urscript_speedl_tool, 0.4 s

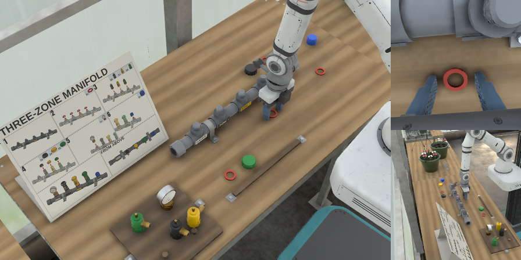R 241 1212 1019, 1 100 0, 74 0 68, 50. Base. Camera 1228, 0 79 61, 100 0 0

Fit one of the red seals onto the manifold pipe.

speedl(in_tool([0.000, 0.000, 0.000, 0.00, 0.00, 0.00]), a=5)
rq_move(203)
set_base([0.000, 0.000, 0.000])
